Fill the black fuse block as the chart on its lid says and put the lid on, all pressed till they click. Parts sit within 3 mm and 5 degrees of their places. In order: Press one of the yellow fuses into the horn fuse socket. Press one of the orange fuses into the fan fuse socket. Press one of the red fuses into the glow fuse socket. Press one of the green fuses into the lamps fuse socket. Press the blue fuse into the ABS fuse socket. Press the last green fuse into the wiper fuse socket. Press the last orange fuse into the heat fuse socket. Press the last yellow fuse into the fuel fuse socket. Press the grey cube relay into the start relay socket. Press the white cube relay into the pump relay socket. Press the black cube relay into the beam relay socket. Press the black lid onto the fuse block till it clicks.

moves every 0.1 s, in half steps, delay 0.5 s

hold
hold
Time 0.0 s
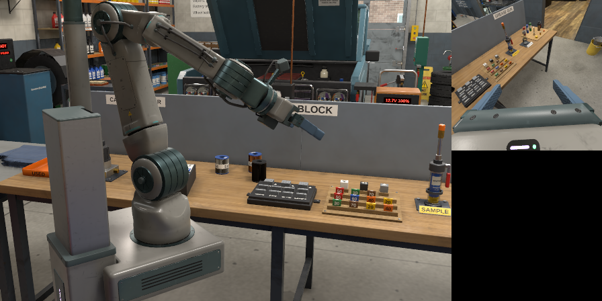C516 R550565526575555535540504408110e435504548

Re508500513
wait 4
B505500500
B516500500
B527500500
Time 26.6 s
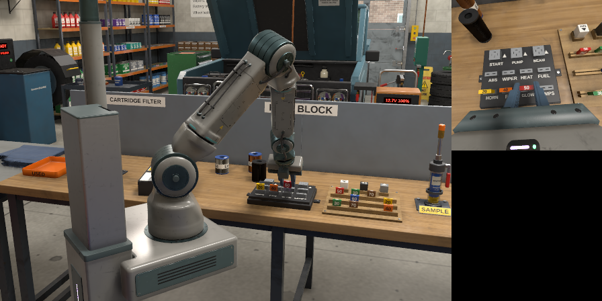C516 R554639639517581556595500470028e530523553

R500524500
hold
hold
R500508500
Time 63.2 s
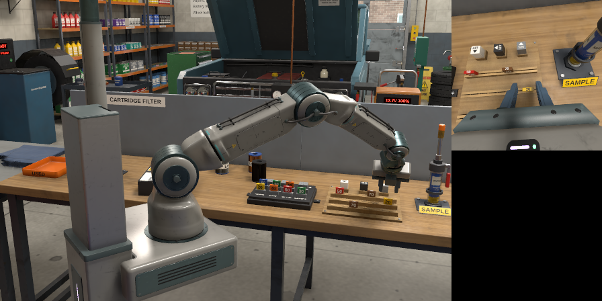C516 R636638624518579558595500470038e554556555

hold
R497514501
R497526501
R497530501
R500526500
R500518500
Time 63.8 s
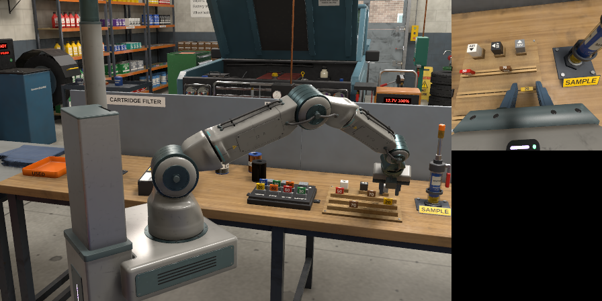C516 R637640624518579558595500470038e554557555

R500510500
hold
hold
R500500500
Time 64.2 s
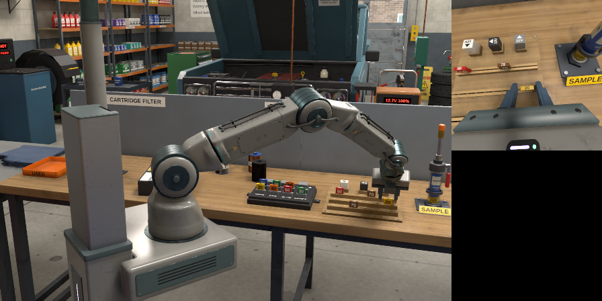C516 R636645624518579558595500470038e555559555

hold
R500500500500498500462
hold
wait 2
R500496500
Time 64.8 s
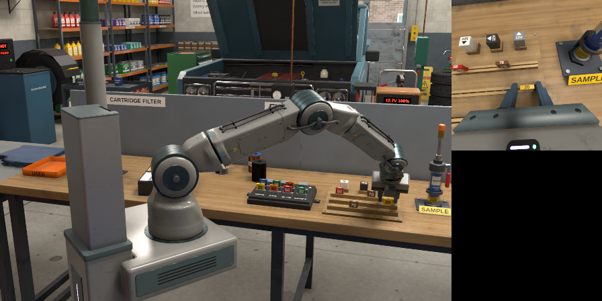C516 R636647624518579558595500470038e556560555

R500472500
R496444502
R475422510
R450418517
R420440527
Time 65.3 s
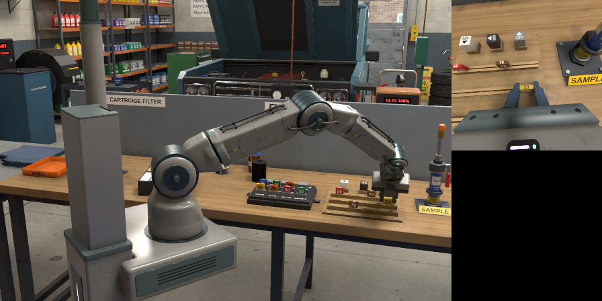C516 R636647624518579559596500471028e556561555

R399470534e453422495
R388492539e454434496
R388498539e457444500
R387500541e456450505
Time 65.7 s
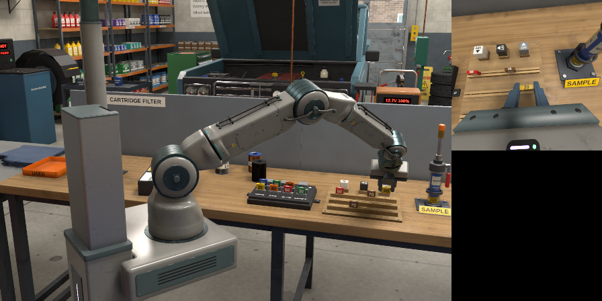C516 R633635625518579559596500471028e553553555

R387498541e460456507
R385498539
R388500539
R391508538
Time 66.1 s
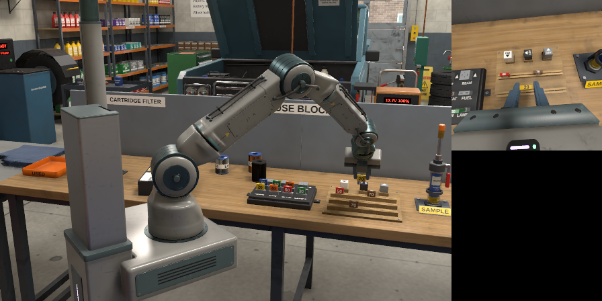C516 R612629632518579558596500471028e543537554

R399518537
R430530526
R462538514
R485532505
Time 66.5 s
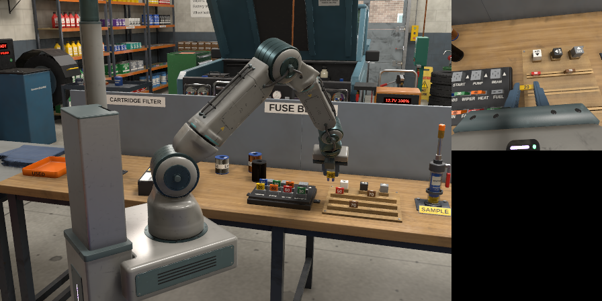C516 R588629640518579558596500471028e534527555

R497518501
R500506500
R500504500
hold
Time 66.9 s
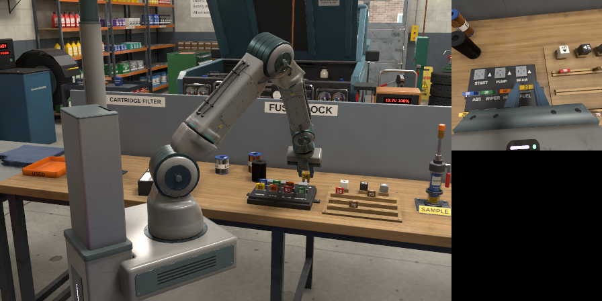C516 R570634647518579558596500471028e530524558

hold
hold
R501504498500502500500
R501508498
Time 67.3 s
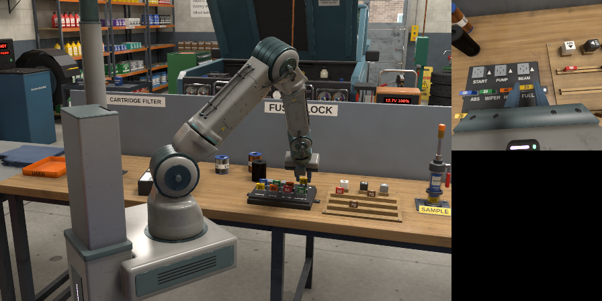C516 R569637647518579558596500471028e533527558

R498510499
R500512500
R500518500
R500524500
R500528500
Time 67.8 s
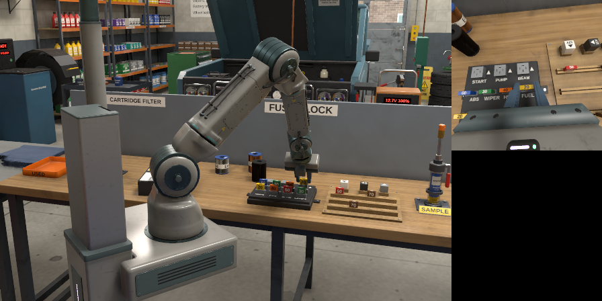C516 R569638647518579558595500470028e533527558

R500530500
R500526500
hold
hold
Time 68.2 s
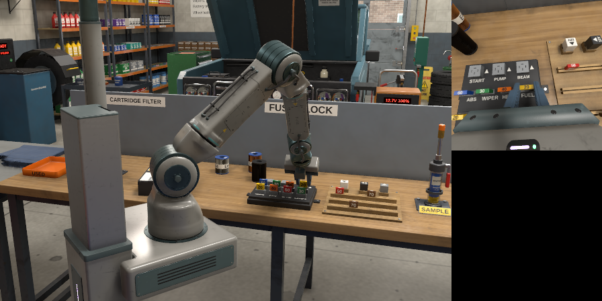C516 R569641647519579558595500470028e535529558

R500510500
R500498500
R500496500
hold
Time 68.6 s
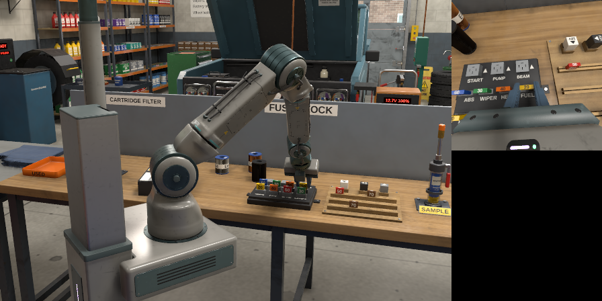C516 R569642647519578559595500470028e538532557

hold
R498496499502500501510
hold
hold
R500500500
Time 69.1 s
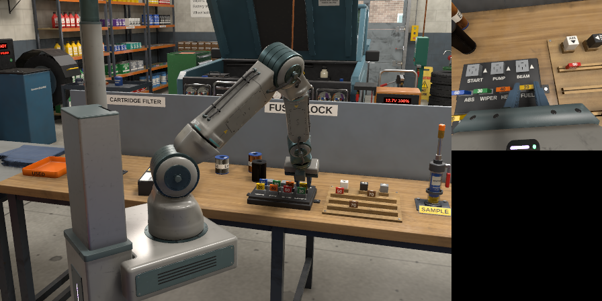C516 R569642647518579558595500470028e536530558

R500482500
R500450500
R500430500
R500430500
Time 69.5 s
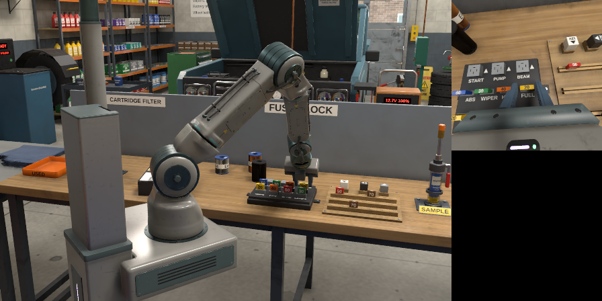C516 R569642647518579558595500470038e536530558

R503450499
R500476500
hold
hold
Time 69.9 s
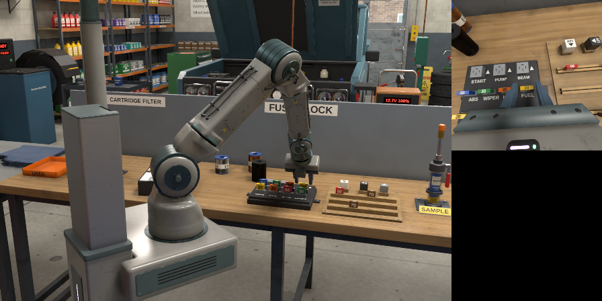C516 R569637647518579559595501470038e533527558

hold
R501500498
R502500497 B501500502
R502500494498502499500 B501500503
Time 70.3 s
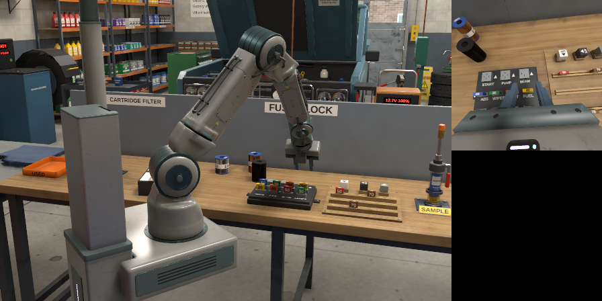C516 R569626647518579559595501470038e524520559

R501500496 B502500506
R499500494 B503500508
R500500488500502500500 B504500510
R504500483 B504500511
R506500480500504500500 B505500512
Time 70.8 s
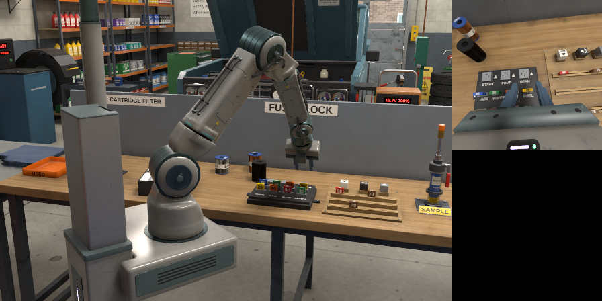C516 R569626647518579559595501470038e524520558

R510500478 B505500514
R511500476502504501500 B506500515
R509500472502506501500 B507500516
R512502467500506500500 B508500518
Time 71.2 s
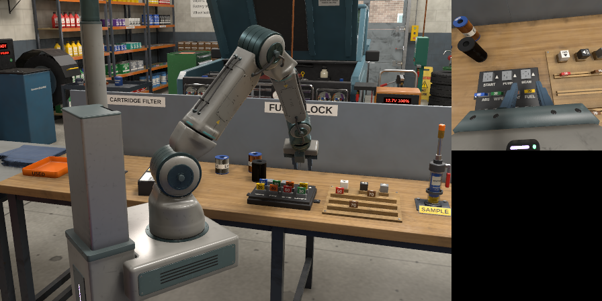C516 R568627648518579558596500471038e524519560

R514500468500506500500 B508500519
R514500464500506500500 B508500521
R516500461500508500500 B508500521
R519500460500508500500 B509500522
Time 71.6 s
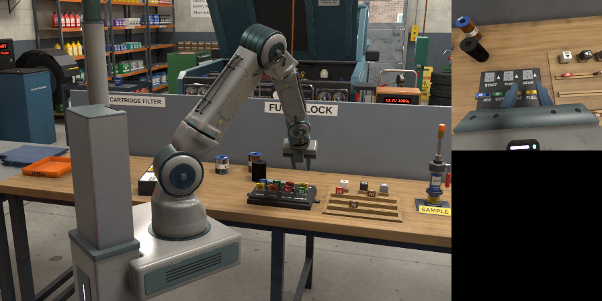C516 R567626649517579559596500472038e525519560

R519500457500508500500 B509500523
R520500456500508500500 B510500524
R521500454500508500500 B510500525
R524500453500510500500 B510500525
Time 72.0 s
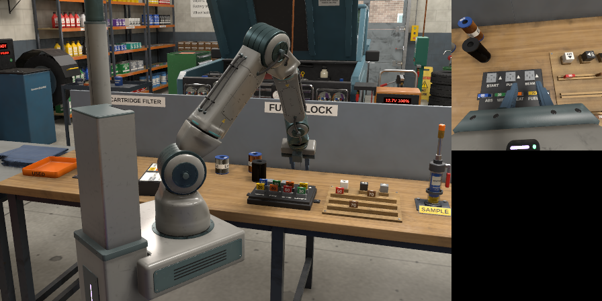C516 R566627650516579559596500473038e527518560

R525500452500510500500 B510500526
R524500449500510500500 B510500525
R526500450500510500500 B510500525
R526500450500510500500 B510500525
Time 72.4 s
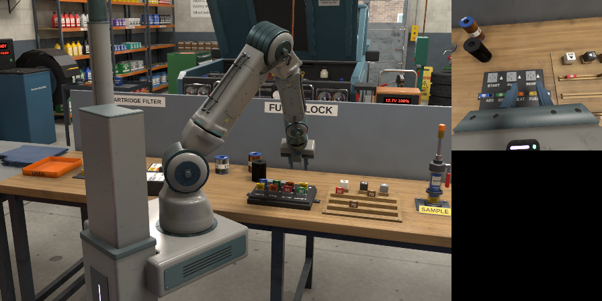C516 R565627651516579559596500473038e529517561

R524500449500510500500 B511500526
R523500451500510500500 B511500526
R525500452500510500500 B510500525
R526500453500510500500 B509500524
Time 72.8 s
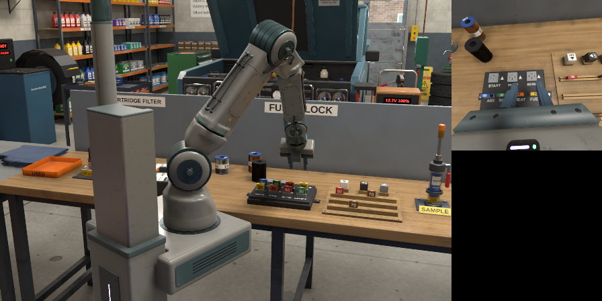C516 R565626651516579559596500474038e532516560

R526500450500510500500 B509500523
R526500453500510500500 B509500522
R524500456500508500500 B509500522
R521500457500508500500 B509500521
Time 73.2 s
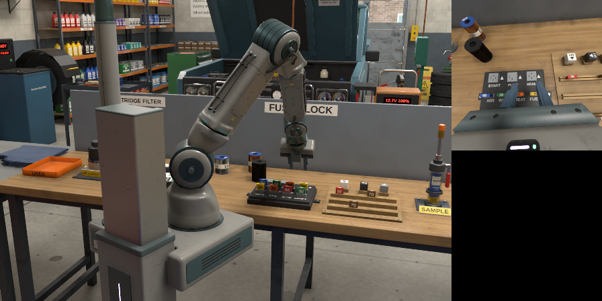C516 R565627651516579559596500474038e534516560

R522500459499508502500 B508500520
R523500462499508502500 B507500518
R520500463500508500500 B507500517
R520500463500508500500 B506500515
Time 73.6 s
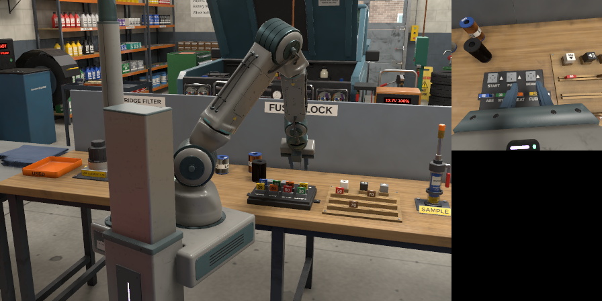C516 R565627651517579559596500473038e535516560

R519500467500508500500 B506500514
R516500472500506500500 B505500512
R515500474500506500500 B505500511
R515500477 B504500509
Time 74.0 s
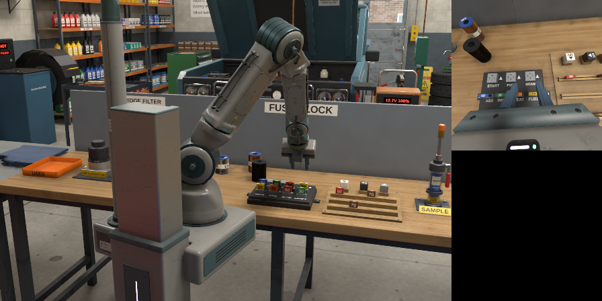C516 R566627650516579559596501473038e535515560

R513500480500504500500 B503500507
R510500485500504500500 B502500505
R508500488500504500500 B501500504
R508500491
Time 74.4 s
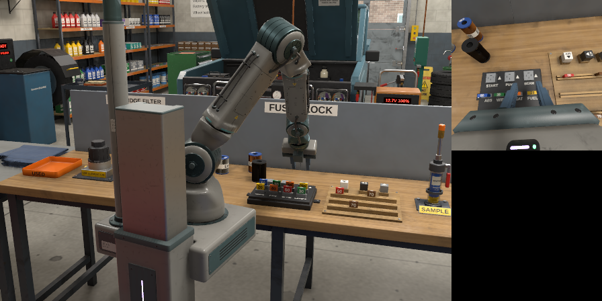C516 R567626650517579559596501472038e536515559

R507500493
R506500494500502500500
R503500495
R501500498
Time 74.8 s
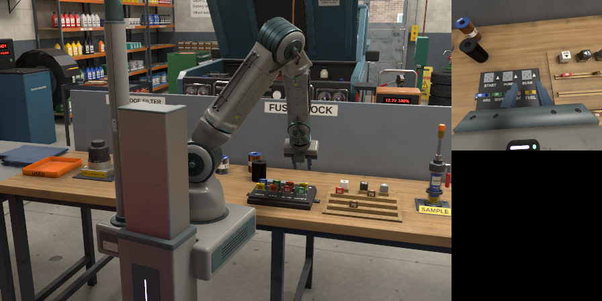C516 R568627649517579559596501471038e536515559

hold
hold
R529498503
R563498506
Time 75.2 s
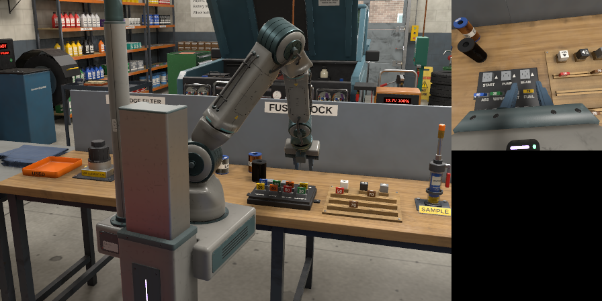C516 R569627647518579559595500470038e536515558

R598498512
R614500515
R624500515497500501500
R626500516
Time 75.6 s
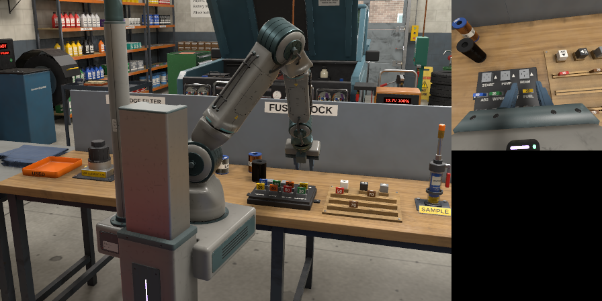C516 R570627647518579558595501470038e536515558

R626500516
R626502516498500499500e551552539
R627506514e555562536
R624514515498500499500e557572537
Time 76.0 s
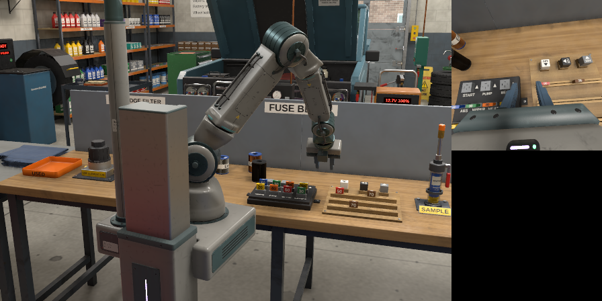C516 R591626650518579559595501470038e540518565

R617528515e560584537
R605540514498502499500e557592533
R575550509e545580522
R540552505
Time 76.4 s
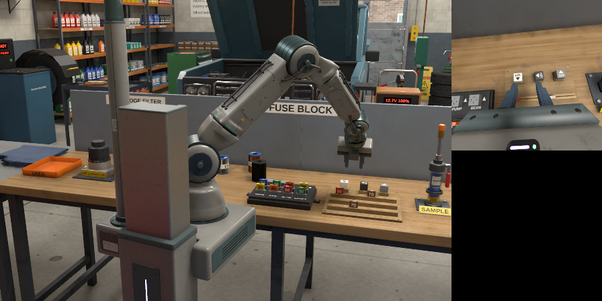C516 R617626653517580557596501471038e549526576

R515536503
R504520501501500498500
hold
hold
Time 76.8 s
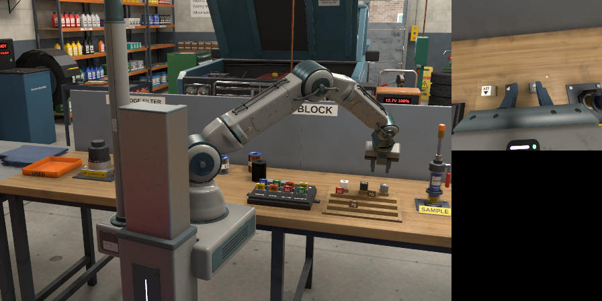C516 R640633656517581556595501470038e561543584

hold
R500500500
hold
hold
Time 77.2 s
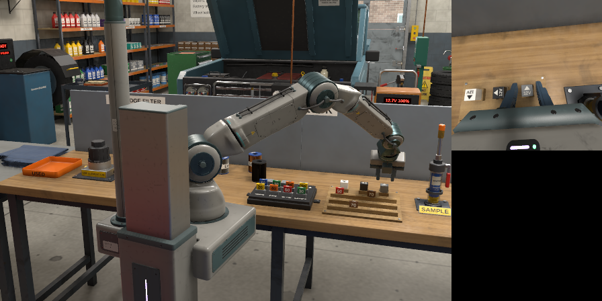C516 R644640657517581556595500470038e565552585

R498516499
R498532499
R498538499
R500528500
R499518502
R500510500
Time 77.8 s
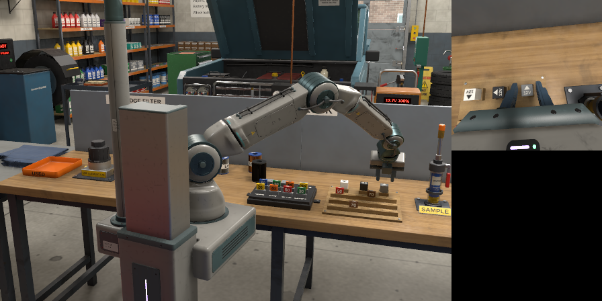C516 R644640657518581556595500470038e565552585

R500504500
hold
hold
R500500500500500500462
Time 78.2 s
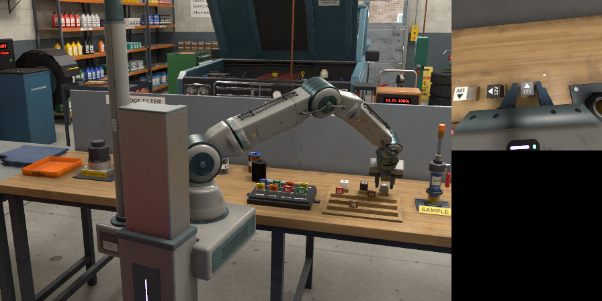C516 R643647656517581556595500470038e567555585

hold
hold
hold
R500482500
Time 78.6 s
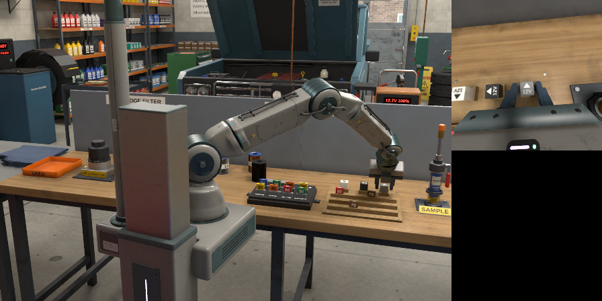C516 R643648657518581556595500470038e567556585

R500454500
R483426503
R455412506
R423424512
R396456516
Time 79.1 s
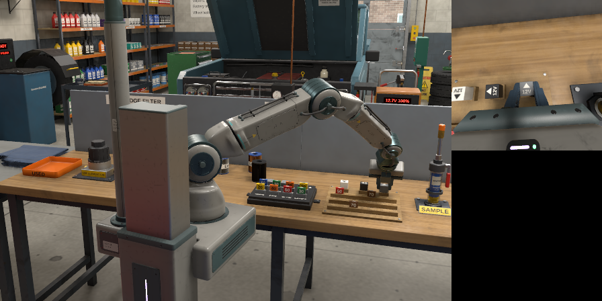C516 R643648657518581556595500470027e567556585

R380484519
R374496520
R374498520
R374500520e457454486
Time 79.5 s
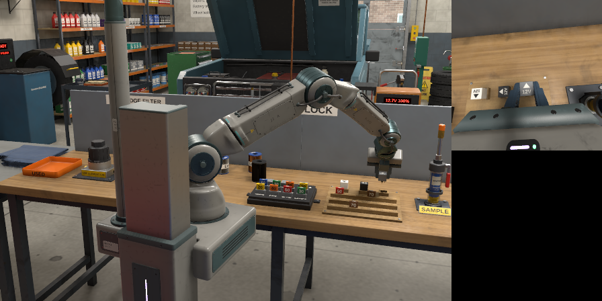C516 R640635657518581557595500470027e562546585

R375500518
R375498518
R374498520
R374500520
